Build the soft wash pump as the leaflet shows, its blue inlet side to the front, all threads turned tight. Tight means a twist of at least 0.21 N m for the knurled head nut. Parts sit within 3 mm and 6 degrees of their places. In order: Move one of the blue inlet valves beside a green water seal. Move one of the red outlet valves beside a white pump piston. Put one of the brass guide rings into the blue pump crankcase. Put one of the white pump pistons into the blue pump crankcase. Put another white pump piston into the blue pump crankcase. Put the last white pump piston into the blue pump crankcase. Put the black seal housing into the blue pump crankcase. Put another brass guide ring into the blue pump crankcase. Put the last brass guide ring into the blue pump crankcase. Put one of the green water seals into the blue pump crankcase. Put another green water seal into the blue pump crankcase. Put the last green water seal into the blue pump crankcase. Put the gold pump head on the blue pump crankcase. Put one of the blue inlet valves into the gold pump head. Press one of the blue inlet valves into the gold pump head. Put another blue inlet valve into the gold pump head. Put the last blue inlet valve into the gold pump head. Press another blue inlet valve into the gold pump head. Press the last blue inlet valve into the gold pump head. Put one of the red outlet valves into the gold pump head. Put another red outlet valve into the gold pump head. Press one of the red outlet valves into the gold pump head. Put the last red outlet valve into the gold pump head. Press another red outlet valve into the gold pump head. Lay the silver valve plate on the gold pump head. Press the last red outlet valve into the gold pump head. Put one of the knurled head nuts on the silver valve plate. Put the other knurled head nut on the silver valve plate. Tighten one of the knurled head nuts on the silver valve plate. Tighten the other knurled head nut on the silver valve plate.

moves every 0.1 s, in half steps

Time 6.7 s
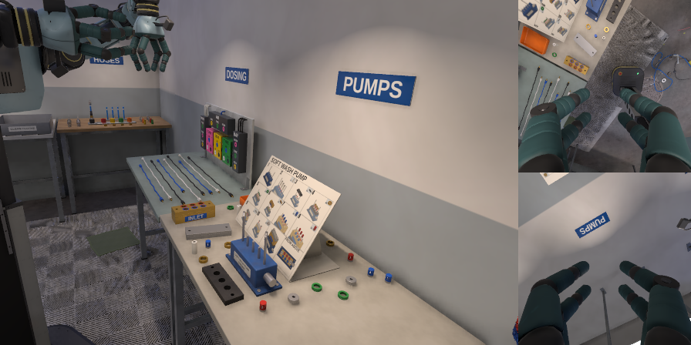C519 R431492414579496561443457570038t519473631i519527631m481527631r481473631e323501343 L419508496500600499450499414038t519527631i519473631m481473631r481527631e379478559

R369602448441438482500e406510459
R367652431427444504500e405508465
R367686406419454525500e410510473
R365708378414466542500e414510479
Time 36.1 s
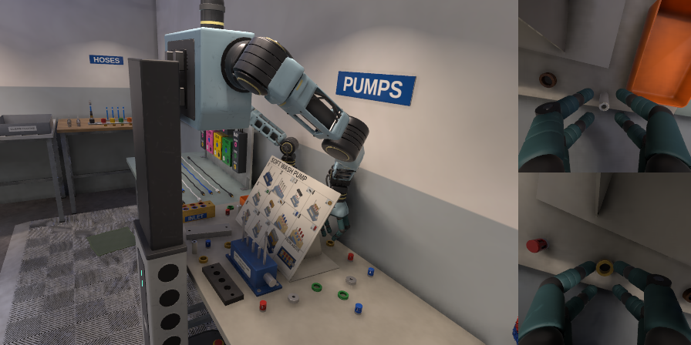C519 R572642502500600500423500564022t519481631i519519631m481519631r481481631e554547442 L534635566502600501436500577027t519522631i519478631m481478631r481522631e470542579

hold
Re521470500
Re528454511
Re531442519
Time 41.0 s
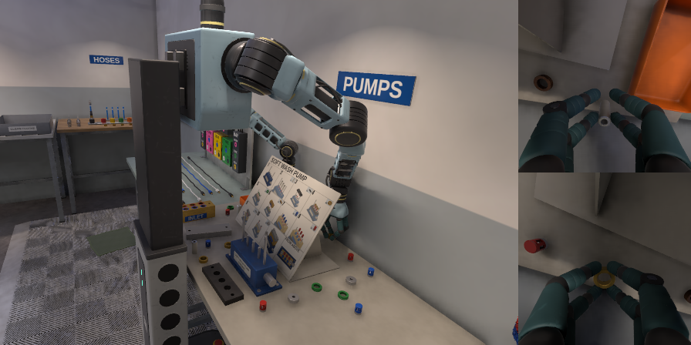C519 R572643502500600500423500564005t519489630i519511631m481510631r481489630e557539449 L534638566502600501436500577010t519514631i519487631m481484632r481516632e471544578

hold
Lm500504499r500497499
Lr500496499
L501502498m500504499
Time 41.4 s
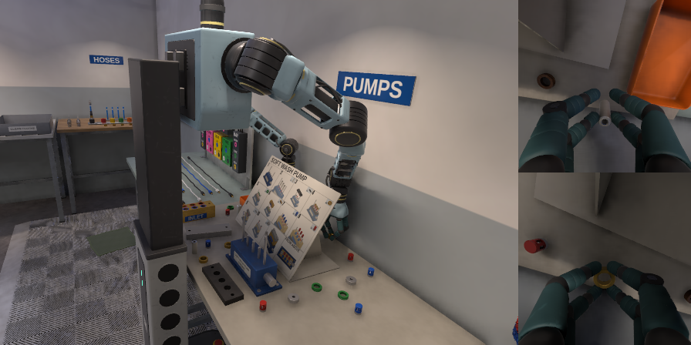C519 R572643502500600500423500564005t519489630i519511631m481510631r481489630e557539449 L534636566502600501436500577010t519514631i519487631m481485632r481516632e470543579

hold
Lr500495498
Lm500504498
R500502500
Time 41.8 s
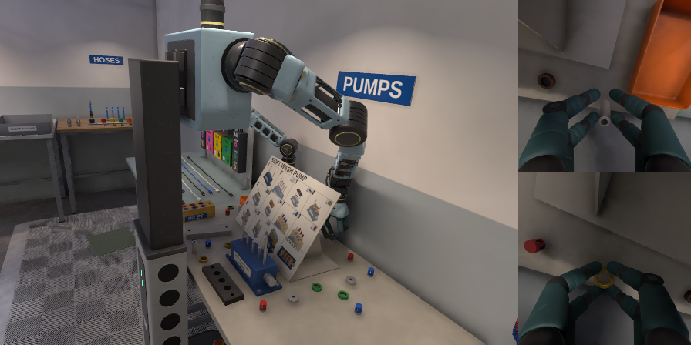C519 R572643502500600500423500564005t519489630i519511631m481510631r481489630e557539449 L534636566502600501436500577010t519514631i519487631m481485632r481515632e471543579

Lr500495498
Lm500505498
hold
Lr500495498
Lm500506498
hold
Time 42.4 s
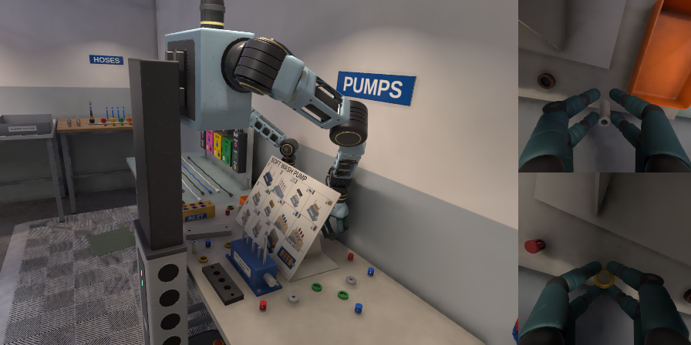C519 R572643502500600500423500564005t519489630i519511631m481510631r481489630e557539448 L534636566502600501436500577010t519514631i519487631m481485631r481515631e471543579

R504502493 L495498504500502500500
R510498478501500498500 L487490516500506500500r500494498
R516494461 L475482530500510500500
R522492446502498496500 L464474542500516500500m500507498
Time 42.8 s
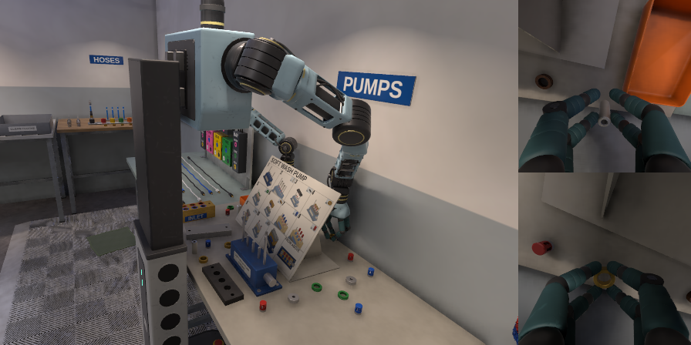C519 R573642499500600501423500564005t519489630i519511631m481510631r481489630e559538446 L532635568502600501438500578010t519514631i519487631m481485631r481515631e468542581

R530490432501496498500 L452468547500524500500
R536486420503494499500e537458418 L441464550500532500500
R542486409500492500500e531464408 L434462551499536502500
R547484400499488502500 L433458546499538502500
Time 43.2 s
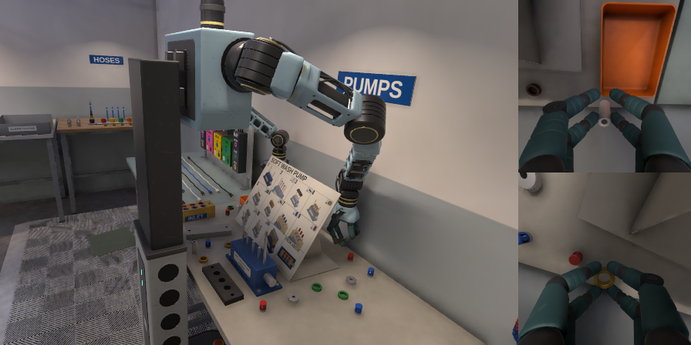C519 R578640487501600502421500562005t519489630i519511631m481510631r481489630e563534435 L523629576502600501451500587010t519514631i519487631m481485631r481515631e459536587

R549482392497482501500 L434450530499540502500m500507498r500493498
R547478387497474501500 L432438504500542500500
R540472387499466502500 L431426486500542500500m500508498
R530464393499460502500 L428416473500544500500
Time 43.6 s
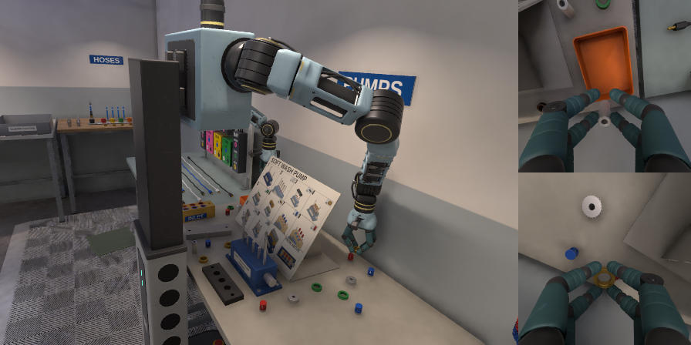C519 R586636469501600501414500551005t519489630i519511631m481510631r481489630e566529420 L512619579502600501473500596010t519514631i519487631m481485631r481515631e446529592

R516458402499456502500e497450399 L427414468499544502500m500508497
R507452415497452501500e488450399 L427414468499544502500
R496448427497452501500e485448406 L434422471499540502500
R487442439500452500500e480446410 L442432476499534502500r500492497
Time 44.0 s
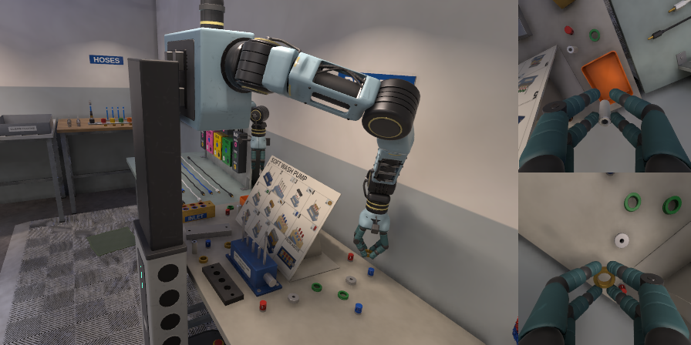C519 R588628454500600500404500527005t519489630i519511631m481510631r481489630e564523405 L500604574502600500497500600010t519514631i519487631m481486631r481515632e433521594

R478440448500452500500e472448408 L459452483499526502500
R472436451500452500500e465454409 L476474490r500491497
R467434455500452500500e459460412
R464432461499452502500
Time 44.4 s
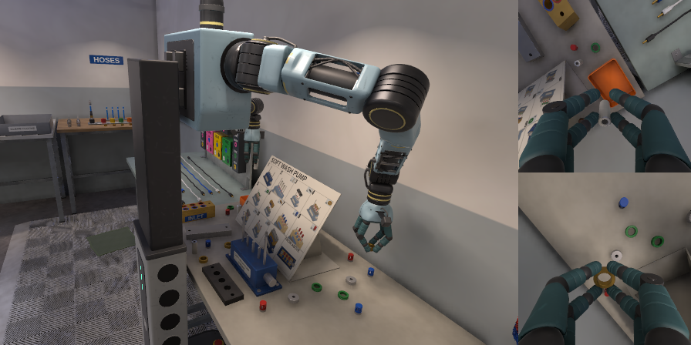C519 R584617446501600500400501499005t519489630i519511631m481510631r481489630e560517391 L495598572502600499509500600010t519514631i519487631m481486631r481515631e427517594

R461430463499452502500 L498502499
R458428464499452502500
R457428466500454500500 Lm500508496r500491496
R458434468500456500500
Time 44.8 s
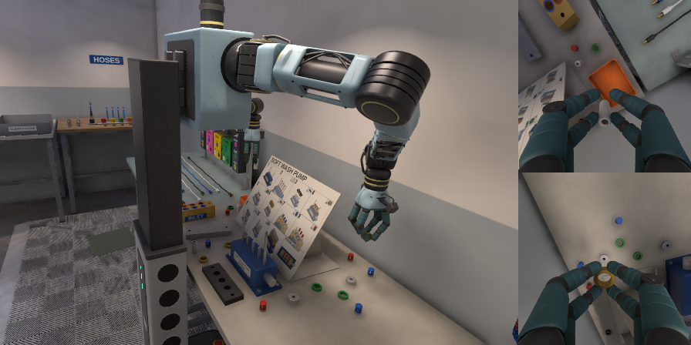C519 R577604440500600500404500472005t519489630i519511631m481510631r481489630e552513380 L495598572501600499509501600010t519514631i519487631m481486631r481515631e427517594

R465448477500466500500
R478470486499480502500 Lr500491497
Lm500509497r500491497
hold
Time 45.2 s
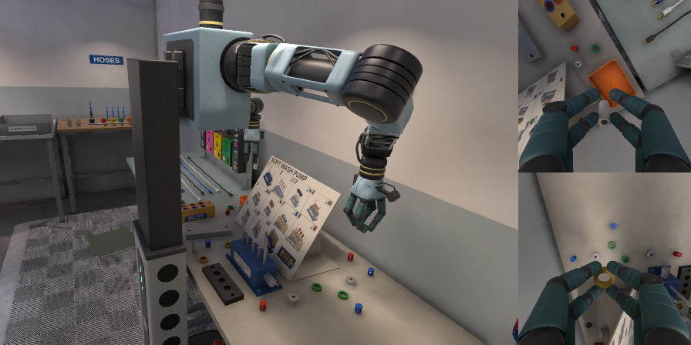C519 R573597436500600500409500458005t519489630i519511631m481510631r481489630e546512374 L495598571501600499509500600010t519514631i519487631m481485631r481514631e427517594

hold
hold
Lm500510497
Lr500490497
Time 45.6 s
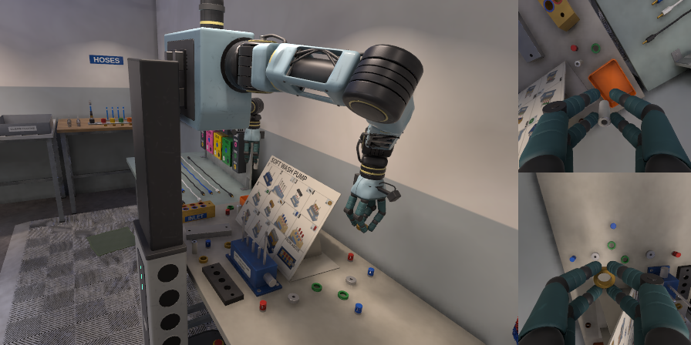C519 R573597436500600500409500458005t519489630i519511631m481510631r481489630e546512374 L495598572501600499509500600010t519514631i519487631m481485631r481514631e427517594

L498502499
R498502499
L498502499
hold
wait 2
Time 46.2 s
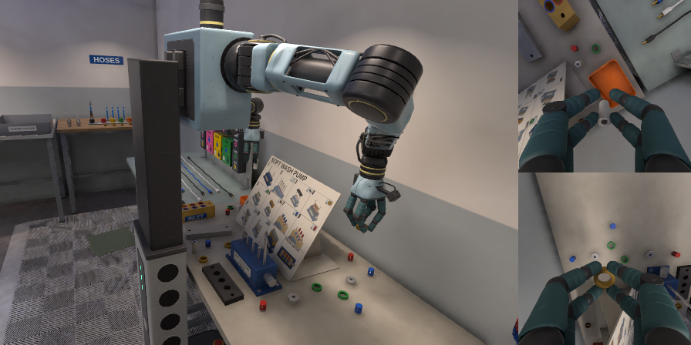C519 R573597436500600500409500458005t519489630i519511631m481510631r481489630e546512374 L495597571501600499509500600010t519514631i519487631m481485631r481514631e427517594

Lm500511497 B499499500
Lr500490496 B497498500
B496497500
R496502498 B495496500
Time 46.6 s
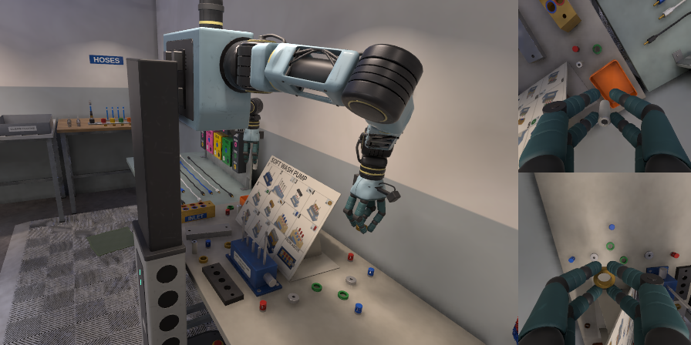C519 R572597435500600500409500458005t519489630i519511631m481510631r481489630e546512372 L494598570501600499509501600010t519514631i519487631m481485632r481514631e426517592

Lm500511496 B495494500
B494494500
B493494500
R500504500 L500502500 B493493500
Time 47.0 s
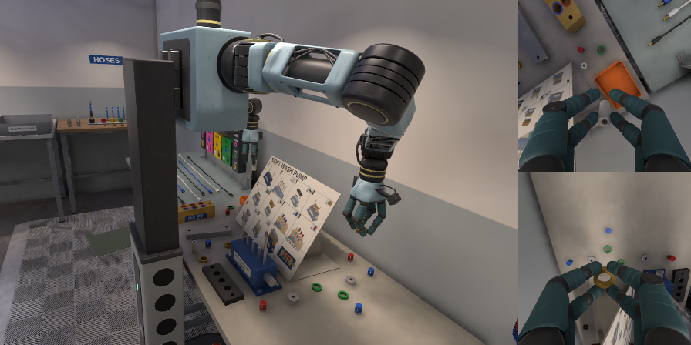C519 R571597431500600500409500458005t519489630i519511631m481510631r481489630e545512369 L493597566501600499509500600010t519514631i519487631m481485632r481514631e425517589

Lm500511495r500489496 B493493500
B493493500
B492493500
B493493500
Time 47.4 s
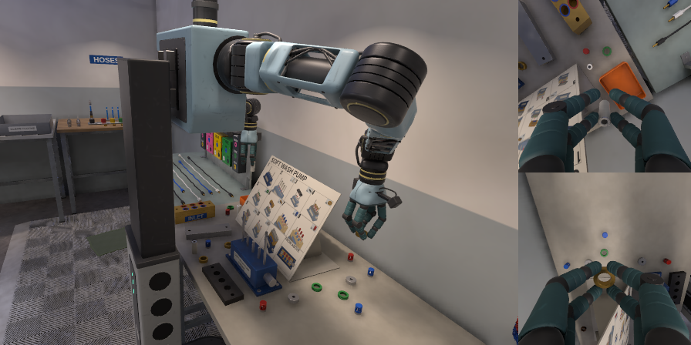C519 R570597427500600500409500458005t519489630i519511631m481510631r481489630e543512365 L492597562501600499509500600010t519514631i519487631m481486631r481514631e424517585

B494494500
B495495500
Lr500489495 B495496500
B496497500
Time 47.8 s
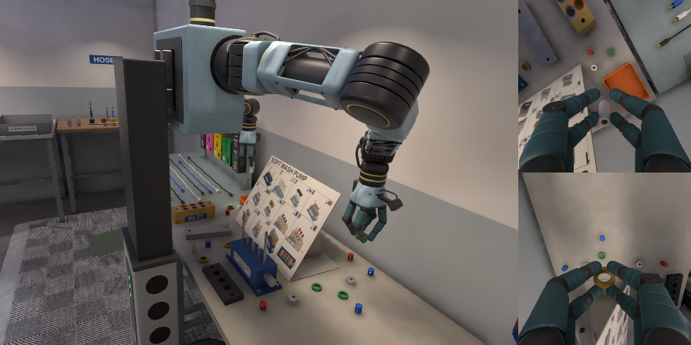C519 R569597424500600500409500458005t519489630i519511631m481510631r481489630e543512361 L491597559501600499509500600010t519514631i519487631m481486631r481514631e423517581

B498498500
Lm500512495
hold
B499499500
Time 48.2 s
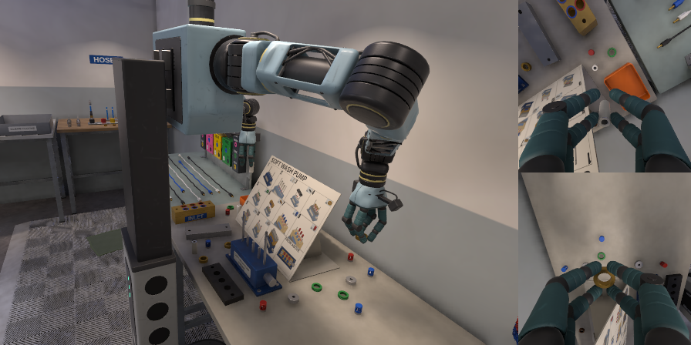C519 R569597423500600500409500458005t519489630i519511631m481510631r481489630e542512361 L491597559501600499509500600010t519514631i519487631m481486631r481515631e423517581

B497497501
Lr500488496 B496496501
B495495500
B494495499
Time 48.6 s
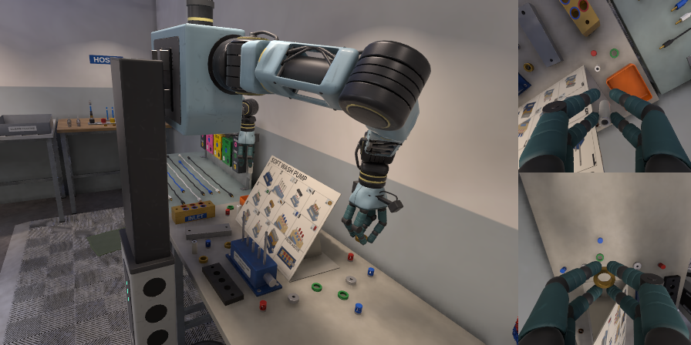C519 R568597421500600500409500458005t519489630i519511631m481510631r481489630e542512359 L490597556501600499509500600010t519514631i519487631m481486631r481515631e422517579

B493494500
B493493500
B493493500
B493493500
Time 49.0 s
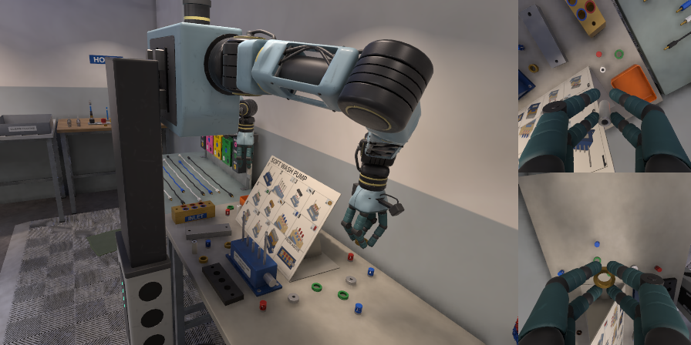C519 R567597417500600500409500458005t519489630i519511631m481510631r481489630e541512355 L489597552501600499509500600010t519514631i519487631m481486631r481515631e421517575

B493493500
B493493500
Lr500487496 B493494500
Lr500487496 B494494501
